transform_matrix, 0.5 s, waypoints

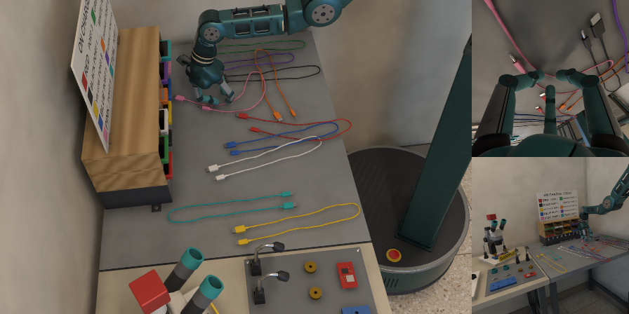R 486 261 29, -20 -24 -95, -61 -73 31, 23, tips 0 -20 152, 17 10 152, -17 10 153. Base. Camera -121 1105 1058, 35 -51 -78, -86 -50 -6
matrix: 0.768 -0.608 -0.200 0.486 -0.640 -0.730 -0.241 0.261 0.001 0.313 -0.950 0.029; gripper: 0.023; thumb: 0.000 -0.020 0.152; index: 0.017 0.010 0.152; middle: -0.017 0.010 0.153
base: 0.000 0.000 0.000

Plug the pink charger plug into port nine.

matrix: 0.769 -0.609 -0.196 0.473 -0.640 -0.731 -0.238 0.249 0.001 0.308 -0.951 0.021; thumb: 0.000 -0.019 0.153; index: 0.017 0.010 0.153
